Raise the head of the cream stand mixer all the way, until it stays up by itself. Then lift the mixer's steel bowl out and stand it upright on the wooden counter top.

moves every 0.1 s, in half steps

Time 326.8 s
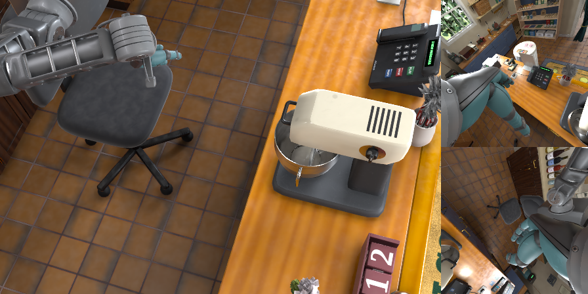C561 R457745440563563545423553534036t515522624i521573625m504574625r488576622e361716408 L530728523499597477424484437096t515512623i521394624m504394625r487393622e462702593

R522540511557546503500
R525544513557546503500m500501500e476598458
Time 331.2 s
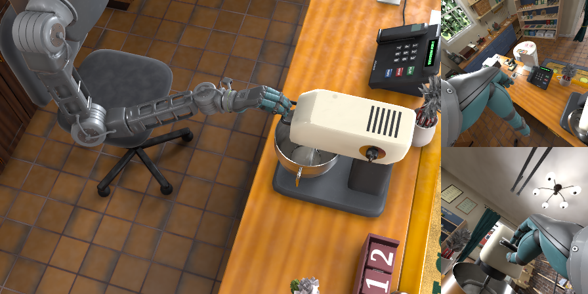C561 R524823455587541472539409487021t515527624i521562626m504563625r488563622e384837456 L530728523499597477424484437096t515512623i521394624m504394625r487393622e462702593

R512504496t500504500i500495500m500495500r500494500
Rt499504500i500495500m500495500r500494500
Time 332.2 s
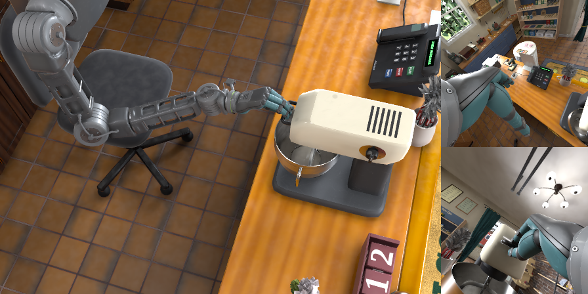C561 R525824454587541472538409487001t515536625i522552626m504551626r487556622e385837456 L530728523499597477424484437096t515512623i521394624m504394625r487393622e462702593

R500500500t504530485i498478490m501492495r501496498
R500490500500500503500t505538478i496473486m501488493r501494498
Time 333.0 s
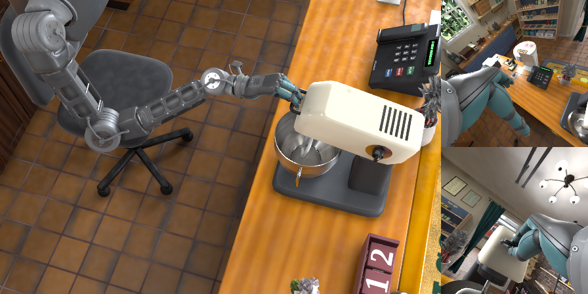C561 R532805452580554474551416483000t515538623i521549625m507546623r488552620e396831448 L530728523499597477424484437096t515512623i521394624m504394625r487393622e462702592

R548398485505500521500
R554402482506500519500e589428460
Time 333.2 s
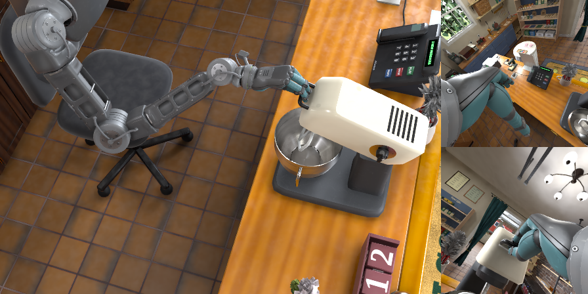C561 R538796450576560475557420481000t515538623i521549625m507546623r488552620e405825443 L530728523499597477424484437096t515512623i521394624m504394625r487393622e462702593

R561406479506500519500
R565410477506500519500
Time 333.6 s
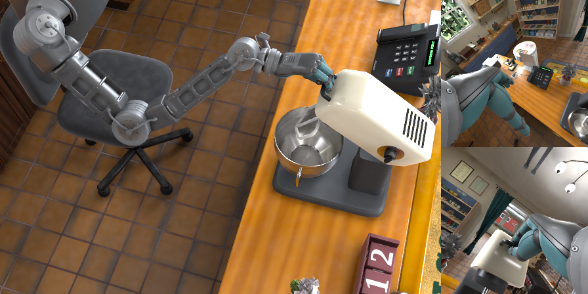C561 R550781446567571478567429478000t516539623i521549625m507546623r488552620e423809439 L530729523499597477424484437096t515512623i521394624m504394625r487393622e462702593

R559434478505500513500
R550444481503500510500
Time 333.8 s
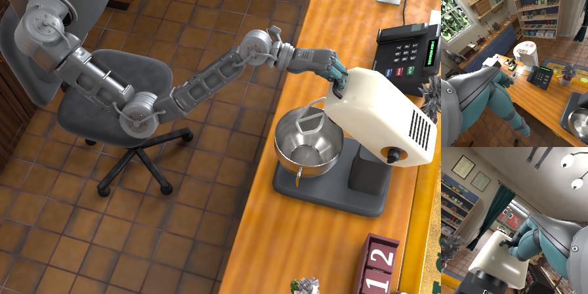C561 R556777444563575479571434477000t516539623i521549625m507546623r488552620e430802440 L530729523499597477424484437096t515512623i521394624m504394625r487393622e462702593

R538456485503500507500
R527464490502500504500
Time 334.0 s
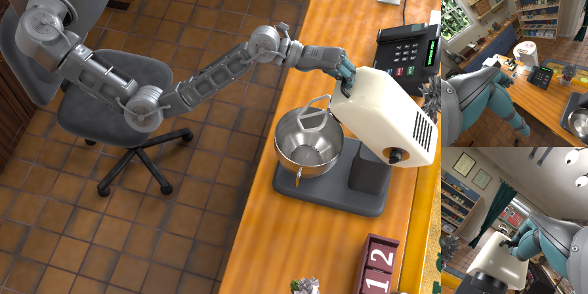C561 R560774443561577480573436476000t516539623i521549625m507546623r488552620e434797442 L530728523499597477424484437096t515512623i521394624m504394625r487393622e462702593

R516470492
R508476496500500500500t505537479m498493495r500499500
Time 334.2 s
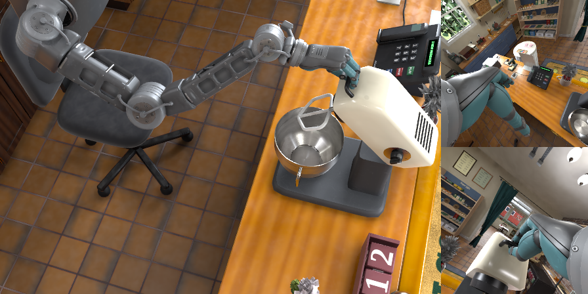C561 R562773443560578480574437476000t516539623i521549625m507546623r488552620e436794442 L530729523499597477424484437096t515512623i521394624m504394625r487393622e462702592

R502480497i497475487m498493496r500497499
hold
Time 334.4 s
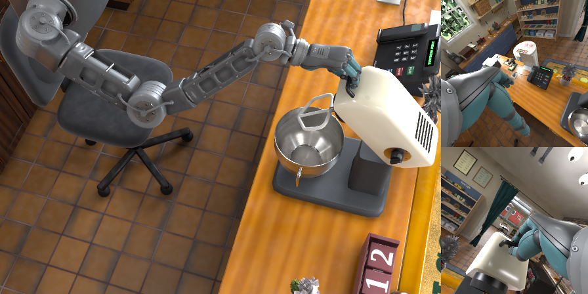C561 R562773442559578480574437476000t516539623i521549625m505546623r488552620e436793443 L530729523499597477424484437096t515512623i521394624m504394625r487393622e462702593

hold
hold
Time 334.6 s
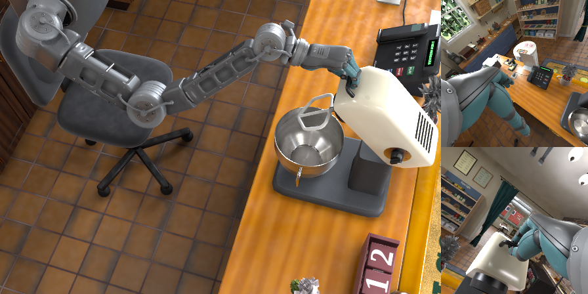C561 R562773442559578480574437476000t516539623i521549625m503545623r488551620e436793443 L530729523499597477424484437096t515512623i521394624m504394625r487393622e462702593

hold
R501480496
R506478495
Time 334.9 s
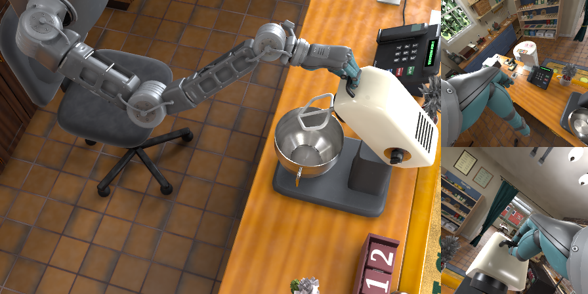C561 R562773442559578480574438476000t516538623i521549625m503545623r488551620e436793443 L530729523499597477424484437096t515512623i521394624m504394625r487393622e462702593

R509476494
R510474492
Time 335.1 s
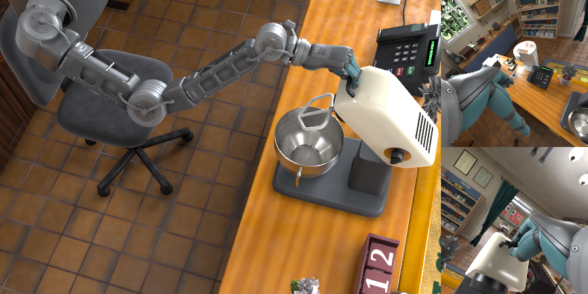C561 R563773442559578480574438476000t515537624i521547624m503544622r488550620e437792443 L530729523499597477424484437096t515512623i521394624m504394625r487393622e462702593

R498490499500500500500
hold
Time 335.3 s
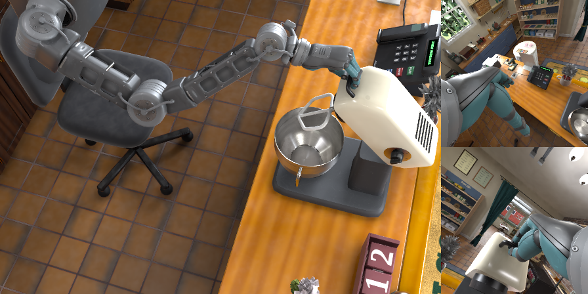C561 R563773442559578480575438476000t515537623i521547625m503544622r488550620e437792443 L530728523499597477424484437096t515512623i521394624m504394625r487393622e462702593

hold
hold
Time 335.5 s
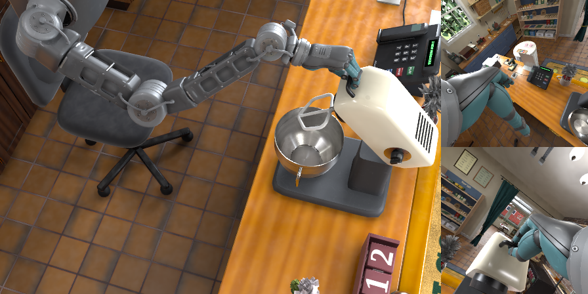C561 R563773442559579481575438476000t515538623i521547625m503544622r488550620e437792443 L530729523499597477424484437096t515512623i521394624m504394625r487393622e463702593

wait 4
R500488500
hold
hold
Rt497502498i500508502m497512505r500510501
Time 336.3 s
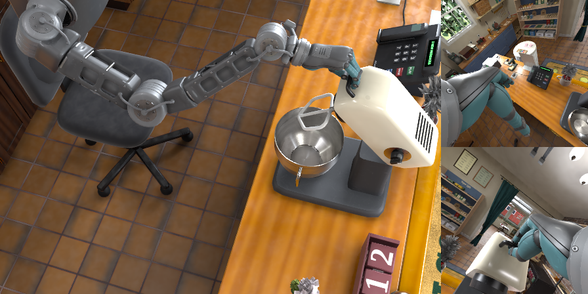C561 R563773442559578480575438476000t515537623i521547625m503544622r488550620e437792443 L530729523499597477424484437096t515512623i521394624m504394625r487393622e462702593

Rt495480500i499508502m500509501r501508500
Rt495478500i498508502m500509501r502508499
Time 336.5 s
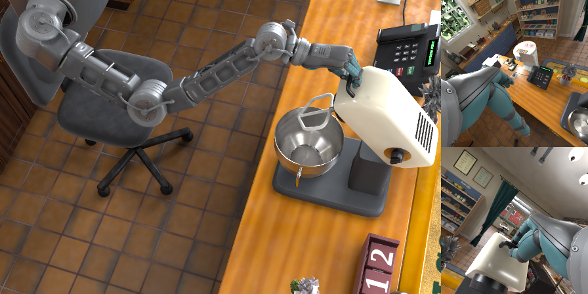C561 R563772442560578480574437476004t513532624i521551626m502550625r488557620e437792443 L530729523499597477424484437096t515512623i521394624m504394625r487393622e462702593

R502506497t497478499i499508501m500509500r500510501
Rt498488499i500508501m499511502r499512502
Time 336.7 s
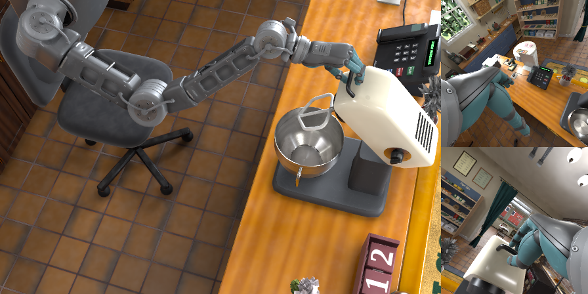C561 R563771442560578480574437476023t511517624i519556627m503554624r489561620e437792443 L530728523499597477424484437096t515512623i521394624m504394625r487393622e462702593

Rt499500500i501508501m500511502r499512502
Rt500508501i501508501m501511501
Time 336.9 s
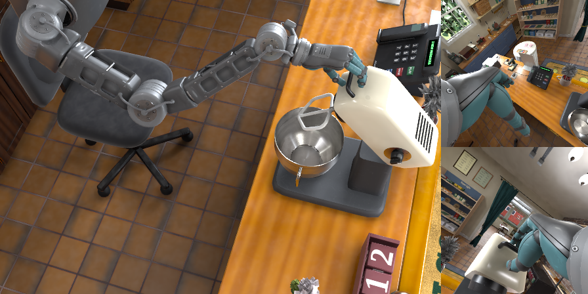C561 R563772442559578480574437476034t510512623i520561627m502562625r488569622e437792443 L530729523499597477424484437096t515512623i521394624m504394625r487393622e462702593

Rt500509501i501508500m501511500
Rt500507500i501508500
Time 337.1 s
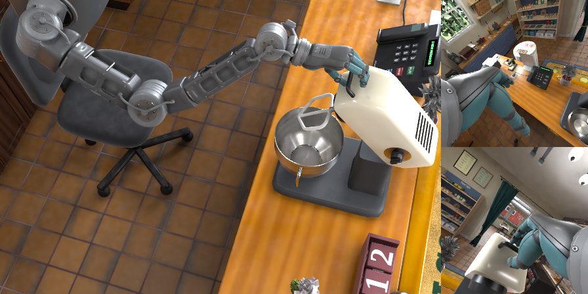C561 R563772442559578480574438476033t510519624i520565627m503568626r488572622e437792443 L530729523499597477424484437096t515512623i521394624m504394625r487393622e462702593

Rt500503500i501508500
R500500500i500507499
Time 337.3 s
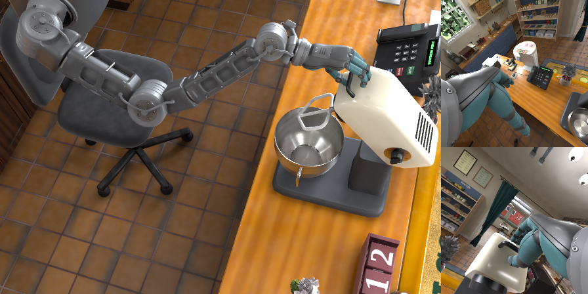C561 R563772442559578480574438476035t510521624i521571627m503572625r488573622e437792443 L530728523499597477424484437096t515512623i521394624m504394625r487393622e462702593

Ri500504499
Ri500501499
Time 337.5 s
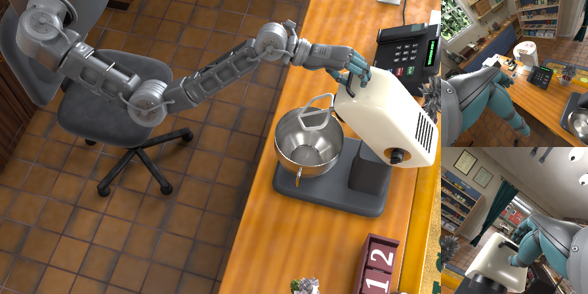C561 R563772442559578480574438476037t510521624i521574627m503573625r488573622e437792443 L530728523499597477424484437096t515512623i521394624m504394625r487393622e462702593

R499496502t505500501i500498499
R493492503
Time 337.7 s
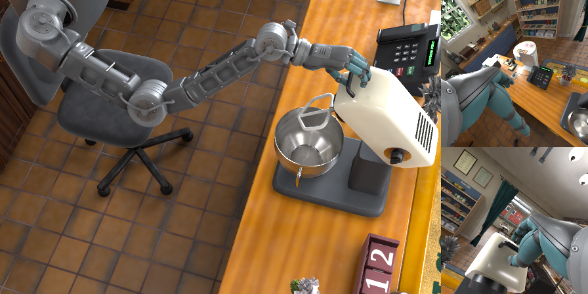C561 R563772442559578480574438476036t511521624i521573626m503573625r488573622e437792443 L530728523499597477424484437096t515512623i521394624m504394625r487393622e462702593

R484486506t504500500
R471484506
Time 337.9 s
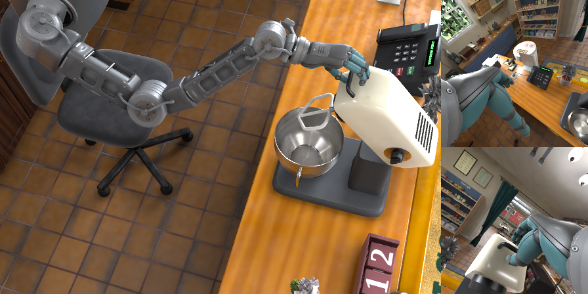C561 R561771443559578480574438476036t514521625i521572626m503573625r488573622e436792443 L530728523499597477424484437096t515512623i521394624m504394625r487393622e462702593

R455484512500498500500
R435490516500498503500
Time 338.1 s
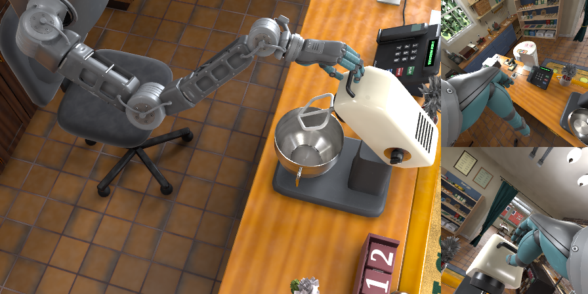C561 R557769444559578481574437476035t515522624i521572626m503573625r488573622e435794441 L530728523499597477424484437096t515512623i521394624m504394625r487393622e462702593

R420504520499496504500
R412520521501496506500
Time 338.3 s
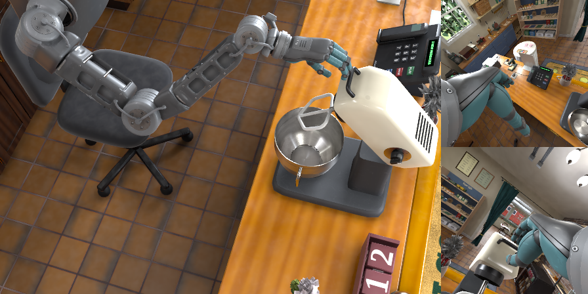C561 R549769446559579481575438477036t515522624i521572626m503573625r488573622e431798439 L530728523499597477424484437096t515512623i521394624m504394625r487393622e462702593

R413540519501494506500e443550470
R420554520501494506500e439550472
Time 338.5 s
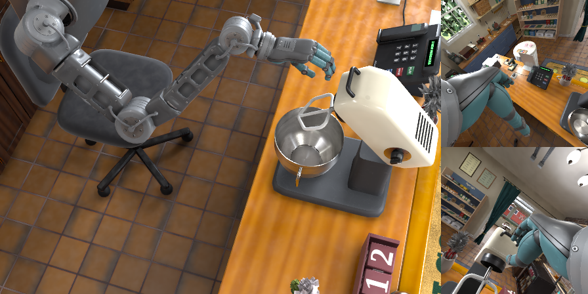C561 R540772448558580483577440478036t515522624i521572626m503573625r488573622e426803436 L530728523499597477424484437096t515512623i521394624m504394625r487393622e462702593

R430568519501494506500
R440582519503496507500
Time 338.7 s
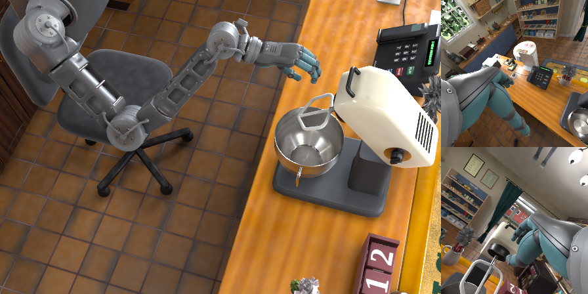C561 R533779450557581484578441479036t515521624i521572626m503573625r488573622e419809434 L530728523499597477424484437096t515512623i521394624m504394625r487393622e462702593

R447590516503496507500
R450594516503494507500
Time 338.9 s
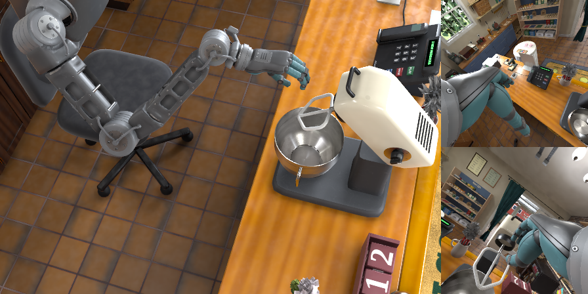C561 R527788452555582485579443480036t515521624i521572626m503573625r488573622e413814433 L530728523499597477424484437096t515512623i521394624m504394625r487393622e462702593

R455596515501494506500
R462598512501494506500
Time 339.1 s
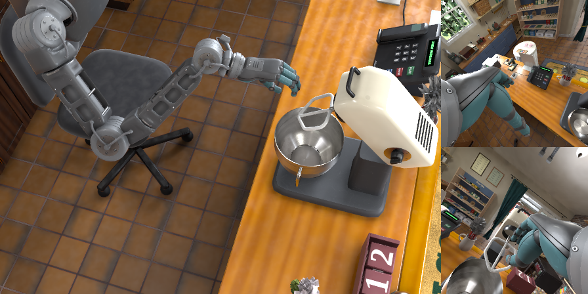C561 R522797453554583487581444481036t515521624i521572626m503573625r488573622e405818432 L530728523499597477424484437096t515512623i521394624m504394625r487393622e462702592

R471598509502496504500e439528496
R481602506502496504500
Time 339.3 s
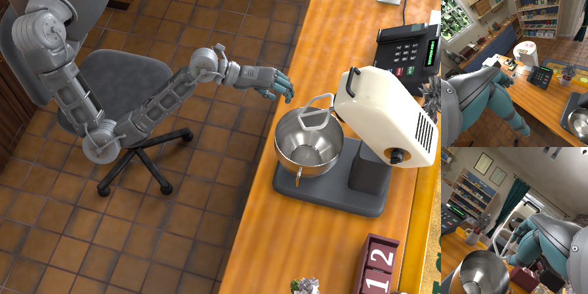C561 R519807454553584488582446482036t515521624i521572626m503573625r488573622e399822432 L530728523499597477424484437096t515512623i521394624m504394625r487393622e462702593

R490604503501496506500
R494604501501496506500
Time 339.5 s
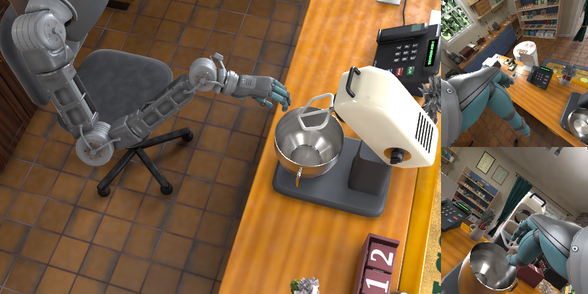C561 R518818455552585489583447484036t515521624i521572626m503573625r488573622e394824433 L530728523499597477424484437096t515512623i521394624m504394625r487393622e462702593

R497594500502496504500
R497580500
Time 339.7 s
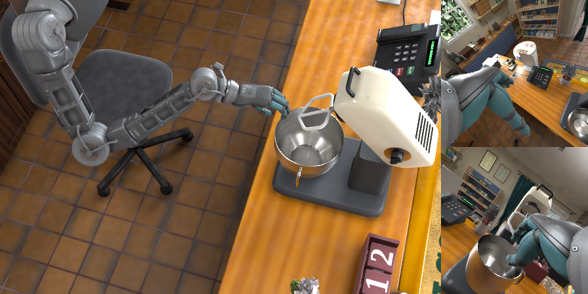C561 R517828455551586491584448484036t515521624i521572626m503573625r488573622e390826434 L530728523499597477424484437096t515512623i521394624m504394625r487393622e462702593

R499558502502498501500
R499536502
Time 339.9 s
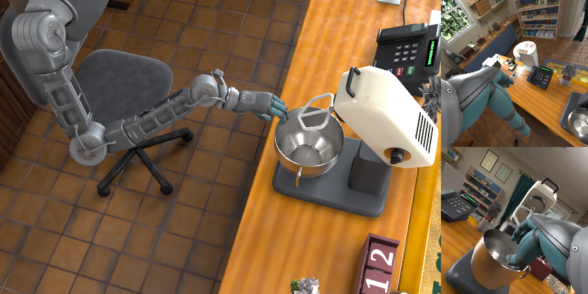C561 R517834455551586491585449485036t515521624i521572626m503573625r488573622e388827435 L530728523499597477424484437096t515512623i521394624m504394625r487393622e462702593

R500520500499498502500
R500508500
